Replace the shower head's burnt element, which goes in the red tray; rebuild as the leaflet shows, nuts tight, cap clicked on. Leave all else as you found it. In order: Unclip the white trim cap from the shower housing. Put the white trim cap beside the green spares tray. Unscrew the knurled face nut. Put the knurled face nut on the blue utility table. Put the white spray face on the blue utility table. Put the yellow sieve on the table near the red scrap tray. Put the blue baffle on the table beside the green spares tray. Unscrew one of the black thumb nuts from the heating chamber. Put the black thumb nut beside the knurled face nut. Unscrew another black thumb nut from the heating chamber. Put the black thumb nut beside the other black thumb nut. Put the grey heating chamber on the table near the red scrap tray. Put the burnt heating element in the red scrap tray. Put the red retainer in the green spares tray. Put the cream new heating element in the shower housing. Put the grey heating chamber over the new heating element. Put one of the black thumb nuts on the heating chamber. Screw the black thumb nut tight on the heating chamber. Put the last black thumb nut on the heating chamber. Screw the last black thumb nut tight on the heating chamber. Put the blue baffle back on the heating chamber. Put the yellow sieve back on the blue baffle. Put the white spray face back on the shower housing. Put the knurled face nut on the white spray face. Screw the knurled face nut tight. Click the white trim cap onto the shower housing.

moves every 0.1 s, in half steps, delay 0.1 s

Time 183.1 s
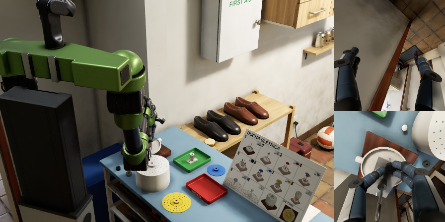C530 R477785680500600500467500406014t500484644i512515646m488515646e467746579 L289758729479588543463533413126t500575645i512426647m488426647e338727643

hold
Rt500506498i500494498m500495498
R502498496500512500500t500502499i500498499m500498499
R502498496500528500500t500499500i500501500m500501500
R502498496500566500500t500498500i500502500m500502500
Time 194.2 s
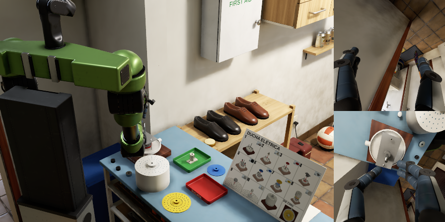C530 R467761689500600499457499410033t500475645i512524646m488524646e463739594 L289758729479588543463533413126t500575645i512426647m488426647e338727643

hold
R503498498
hold
hold
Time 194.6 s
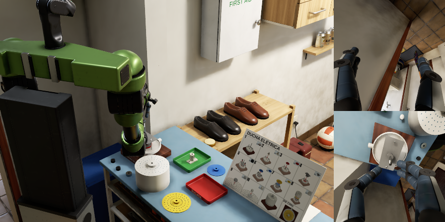C530 R469761690500600500456500410033t500475645i512524646m488524646e464739594 L289758729479588543463533413126t500575645i512426647m488426647e338727643

R501524497
R499552498
R498582497
R498598497501500502500
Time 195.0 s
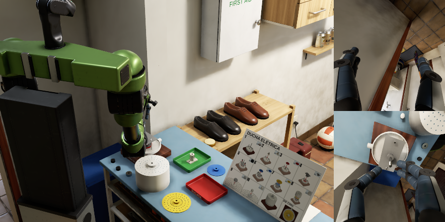C530 R469765690500600500456500410033t500475645i512524646m488524646e464739593 L289758729479588543463533413126t500575645i512426647m488426647e338727643

R500594496
R501582497
R502562496
R502546496
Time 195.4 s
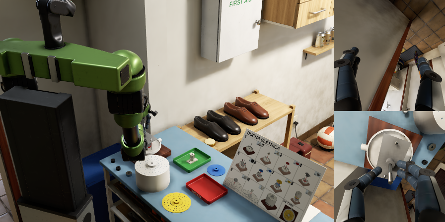C530 R468779690500600500456500410033t500475645i512524646m488524646e464741590 L289758729479588543463533413126t500575645i512426647m488426647e338727643

R502532496
R501524497
R501516497
R501512497
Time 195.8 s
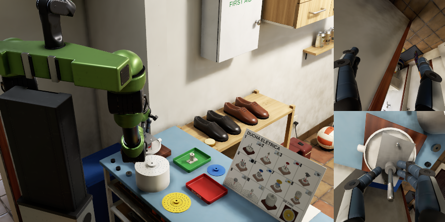C530 R468785690500600500456500410033t500475645i512524646m488524646e464742588 L289758729479588543463533413126t500575645i512426647m488426647e338727643

hold
hold
hold
Rt500508500i500492500m500493500
Rt500512500i500489500m500489500
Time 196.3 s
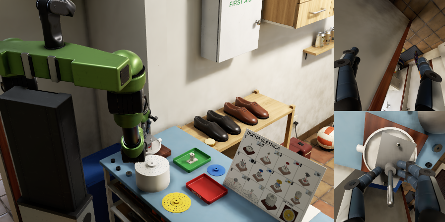C530 R468786690500600500456500410033t500475645i512524646m488524646e464742588 L289758729479588543463533413126t500575645i512426647m488426647e338727643

Ri500489500m500489500
Rt500503499i500498500m500498500
Rt500505497i500496498m500497498
Rt500509495i500492497m500494497
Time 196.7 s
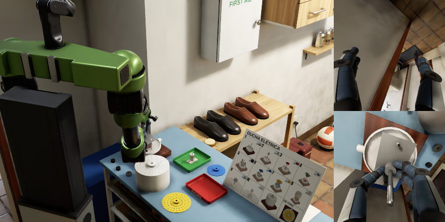C530 R468786690500600500456500410016t500483645i512517647m488516646e464742588 L289758729479588543463533413126t500575645i512426647m488426647e338727643

Rt500510495i500492497
R501498497t500510496i500492497m500493498
R501496497
R501494497
hold
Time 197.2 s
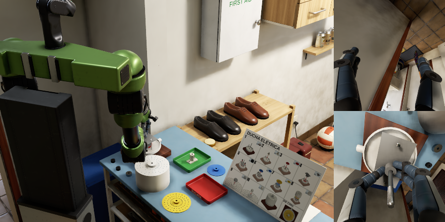C530 R468786690500600500456500410013t500485644i512516645m488515645e464742588 L289758729479588543463533413126t500575645i512426647m488426647e338727643

R501492497
R501492497
R501488497
R501478497
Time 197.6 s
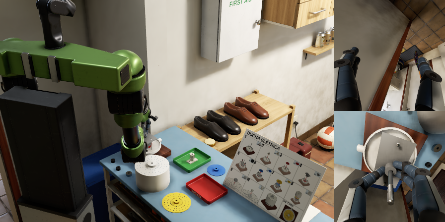C530 R468785690500600500456500410013t500485644i512516645m488515645e464742588 L289758729479588543463533413126t500575645i512426647m488426647e338727643

R502458496
R502428496
R501396497
R501372497
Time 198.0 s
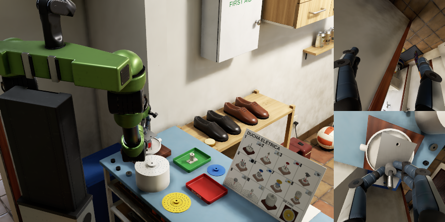C530 R468778690500600500456500410013t500485644i512516645m488515645e464742589 L289758729479588543463533413126t500575645i512426647m488426647e338727643

R501358497
R502362496
R502380496
R502412496
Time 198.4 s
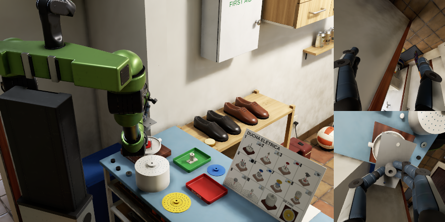C530 R468757690500600501456501410013t500485644i512516645m488515645e464739594 L289758729479588543463533413126t500575645i512426647m488426647e338727643

R501446497
hold
hold
hold
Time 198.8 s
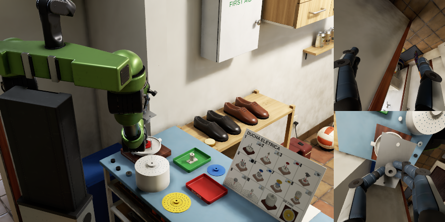C530 R468749690500600500456500410013t500485644i512516645m488515645e464736599 L289758729479588543463533413126t500575645i512426647m488426647e338727643

hold
hold
R505480492500502500500
R511460484500508500500
R530440461500516500500
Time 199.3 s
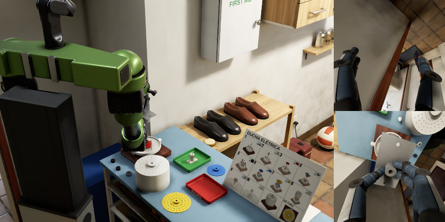C530 R468748690500600500456500410013t500485644i512516645m488515645e464736599 L289758729479588543463533413126t500575645i512426647m488426647e338727643

R549434435500524500500
R570446408500532500500
R584466389502538499500
R591484378502542499500
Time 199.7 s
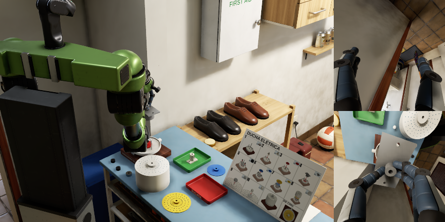C530 R476739680500600501445501417013t500485644i512516645m488515645e466737598 L289758729479588543463533413126t500575645i512426647m488426647e338727643

R596492373505544497500t500508497i500491497m500493497
R595496371507546496500
R595498371509550495500
R593500372510550494500
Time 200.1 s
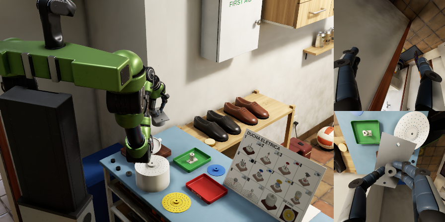C530 R490737661501600504427504432013t500485644i512516645m488514645e470742587 L289758729479588543463533413126t500575645i512426647m488426647e338727643

R591500373510552494500
R590500376507552493500
R588500380507554493500
R587500383506554494500
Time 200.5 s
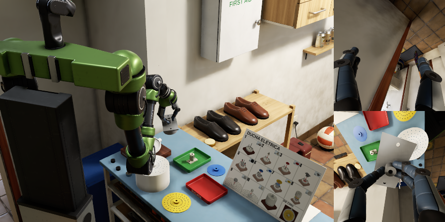C530 R504737642506599509411510455013t500485644i512516645m488514645e472747574 L289758729479588543463533413126t500575645i512426647m488426647e338727643

R585500386504554495500
R583500388502554496500
R583504390501554497500
R581510391501556497500
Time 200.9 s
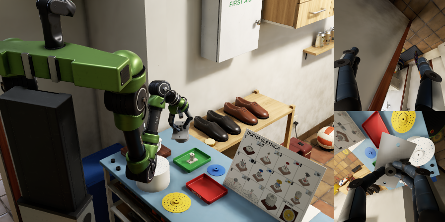C530 R517737625511599509402512482013t500485644i512516645m488514645e473749565 L289758729479588543463533413126t500575645i512426647m488426647e338727643

R581520391500556500500
R579536395501556502500
R576552399500554504500
R570568408500554504500
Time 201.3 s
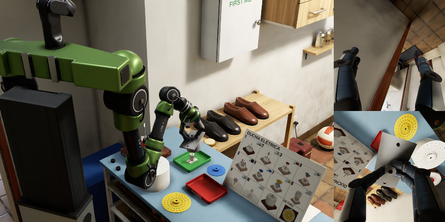C530 R529741609513599507401512512013t500485644i512516645m488514645e473750559 L289758729479588543463533413126t500575645i512426647m488426647e338727643

R563582416501554506500
R558592422501554509500
R554598427502552511500
R553600430500552512500
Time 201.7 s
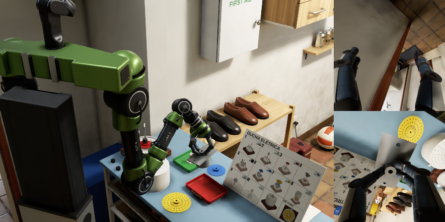C530 R539753596510599504408507540013t500485644i512516645m488514645e470751552 L289758729479588543463533413126t500575645i512426647m488426647e338727643

R552602432500552512500
R553604430498552513500
R555608429498552513500
R555612426499550510500
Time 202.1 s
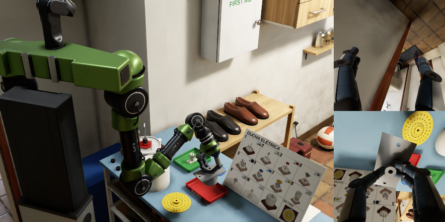C530 R547769586504600503423501564013t500485644i512516645m488514645e469751549 L289758729479588543463533413126t500575645i512426647m488426647e338727643

R555616426500548507500
R551618431500542504500
R542614439499536503500
R531600455498528501500
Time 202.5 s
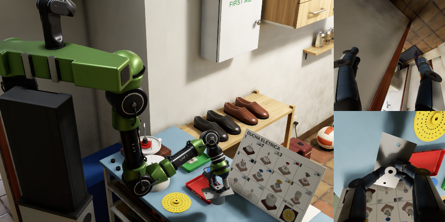C530 R555788575499600502441498581013t500485644i512516645m488514645e470751550 L289758729479588543463533413126t500575645i512426647m488426647e338727643

R520582471499520498500
R511560484499512498500
R505544492
R500530496
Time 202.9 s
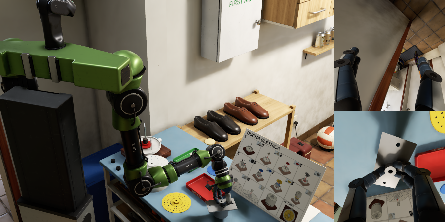C530 R559800570499600502450498587013t500485644i512516645m488514645e471751550 L289758729479588543463533413126t500575645i512426647m488426647e338727643

R501522497t500506499i500493498m500495498
R499514498t500502499i500498499m500498499
Rt500499500i500501500m500501500
Rt500498499i500502500m500502500
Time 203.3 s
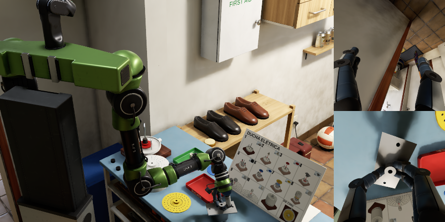C530 R559804570500600501451499587014t500484644i512516646m488515645e471751550 L289758729479588543463533413126t500575645i512426647m488426647e338727643

Rt500497500i500503500m500503500
R501500497t500496500i500504500m500504500
Rt500495501i500506501m500507501
Rt500494501
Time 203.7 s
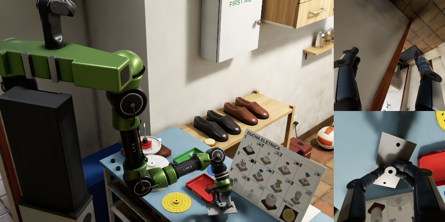C530 R558804570500600501451499587021t500481644i512519646m488518645e471751550 L289758729479588543463533413126t500575645i512426647m488426647e338727643

Rt500494502
Rt500494501i500503500
Rt500495501i500502500
Rt500495501i500501500
hold
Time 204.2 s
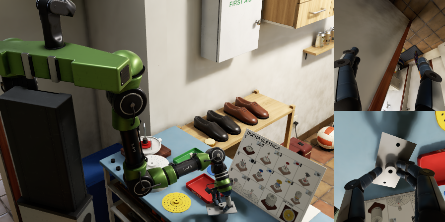C530 R558804570500600501451499587031t500475645i512524646m488523646e471751550 L289758729479588543463533413126t500575645i512426647m488426647e338727643

Rm500501500
hold
Rt500498501
hold
R501500497t500499501
R501478497
R501452497t500498500i500502500m500502500
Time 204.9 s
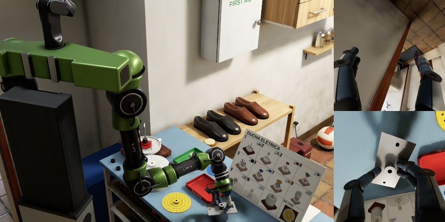C530 R559804570500600501451499587034t500473646i512524646m488524646e471751550 L289758729479588543463533413126t500575645i512426647m488426647e338727643

R501412497502494499500
R501382497502488499500t500500499
R499362498502482496500
R497354499502476496500
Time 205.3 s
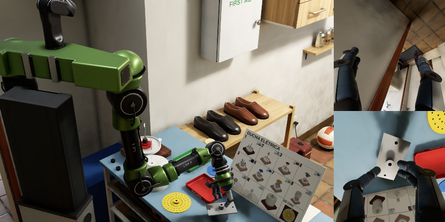C530 R559793570500600502449499586037t500472646i512526646m488526646e472751550 L289758729478588543463533413126t500575645i512426647m488426647e338727643

R489354509504472495500t500501500
R478360525504468495500
R457382552504466495500
R440410577504464495500
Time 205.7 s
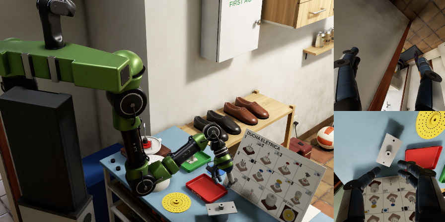C530 R557771572503600504438499578036t500473645i512526646m488526646e474751551 L289758729478588543463533413126t500575645i512426647m488426647e338727643

R422446598507462496500
R413472607507460496500
R408490613509458495500
R407498616509458495500
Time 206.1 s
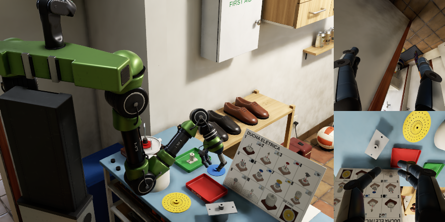C530 R547759586505600507423499564036t500473646i512526646m488526646e472751552 L289758729478588543463533413126t500575645i512426647m488426647e338727643

R408502618510456496500
R408502618511456498500
R408502618511454498500
R408504618512454497500
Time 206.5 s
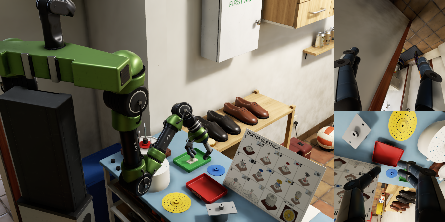C530 R533758604506599512410500544036t500473646i512526646m488526646e468751550 L289758729478588543463533413126t500575645i512426647m488426647e338727643

R408504618512454497500
R408502618513454499500
R408502618512454500500
R409502619512454500500
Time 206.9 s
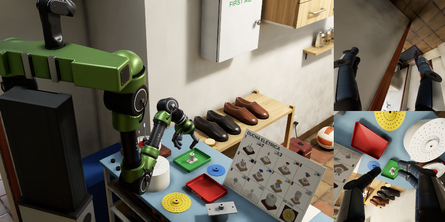C530 R519759623504598518402500521036t500473646i512526646m488526646e468751551 L289758729478588543463533413126t500575645i512426647m488426647e338727643

R409502619512456500500
R409502619513456502500
R409502619511458503500
R409502619511458503500
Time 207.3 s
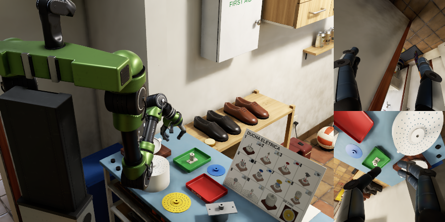C530 R504759642500597524400500497036t500473646i512526646m488526646e469751557 L289758729478588543463533413126t500575645i512426647m488426647e338727643

R409502619511460503500
R409502619509462504500
R409502619509466504500
R411502618509468504500
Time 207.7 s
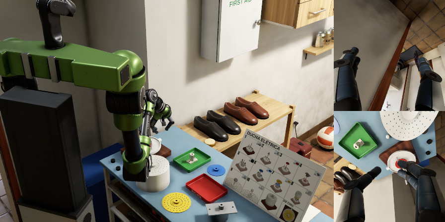C530 R490759661493596528403500476036t500473646i512526646m488526646e468749567 L289758729478588543463533413126t500575645i512426647m488426647e338727643

R413500615509472504500
R420500606507476503500
R432500589507482503500
R447500570504486502500
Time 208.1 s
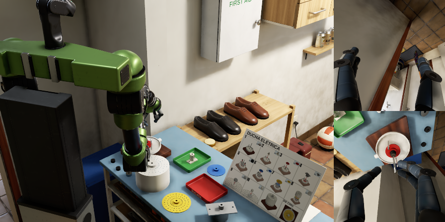C530 R476759679488595529408500460036t500473646i512526646m488526646e466746579 L289758729478588543463533413126t500575645i512426647m488426647e338727643

R467500542
hold
R494498506
hold
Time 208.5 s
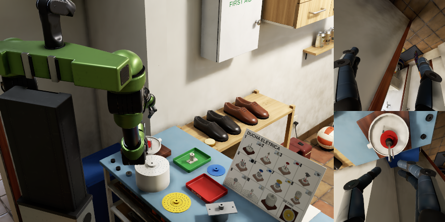C530 R469759689485594530411500455036t500473646i512526646m488526646e465743585 L289758729479588543463533413126t500575645i512426647m488426647e338727643

hold
hold
R502524499
R502552499
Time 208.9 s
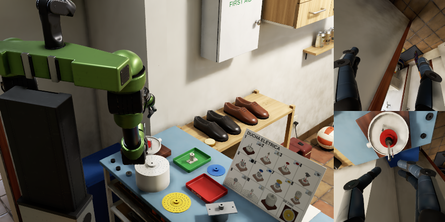C530 R469759689485594530411500455036t500473646i512526646m488526646e465743586 L289758729479588543463533413126t500575645i512426647m488426647e338727643

R501586497501500502500
R501608497503500501500
R502616496
R502616496
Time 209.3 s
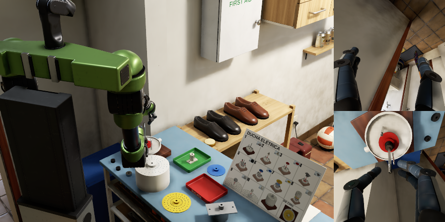C530 R469772689485594530411500455036t500473646i512526646m488526646e465745582 L289758729479588543463533413126t500575645i512426647m488426647e338727643

R501598497
R501580497
R501558497
R501542497
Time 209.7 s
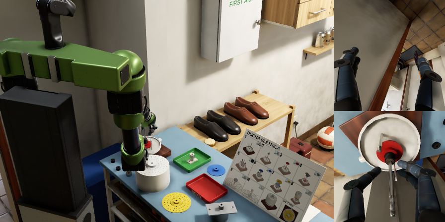C530 R469788689485594531411500455036t500473646i512526646m488526646e465746578 L289758729479588543463533413126t500575645i512426647m488426647e338727643

R501530497
R501522497
R501516497
R502510496
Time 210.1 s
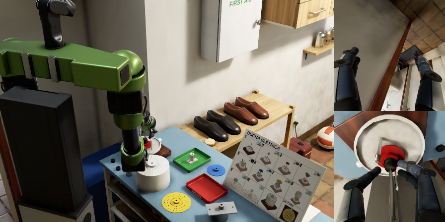C530 R469793689485594531411500455036t500473646i512526646m488526646e465746578 L289758729479588543463533413126t500575645i512426647m488426647e338727643

R502506496
hold
hold
Rt500504500i500496500m500496500
Rt500505500i500495500
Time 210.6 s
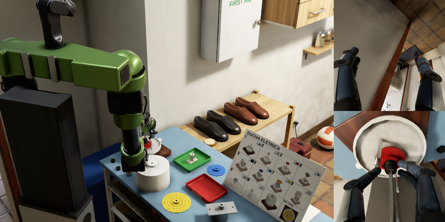C530 R469794689485594531411500455036t500473646i512526646m488526646e465746577 L289758729479588543463533413126t500575645i512426647m488426647e338727643

Rt500505500m500496500
Rt500505500i500495500m500496500
Rt500505500i500495500m500496500
Rt500505500i500495500m500496500
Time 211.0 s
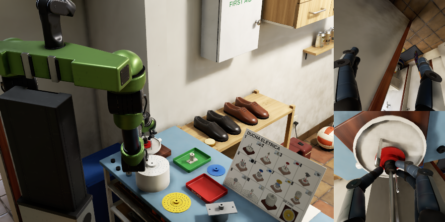C530 R469794689485594531411500455025t500479646i512521647m488521646e465746577 L289758729479588543463533413126t500575645i512426647m488426647e338727643

Rt500505500i500495500m500496500
Rt500500499i500500499m500496500
Rt500502499i500498499m500499500
Rt500507497i500494498m500496498
Rt500514495i500490497m500492497
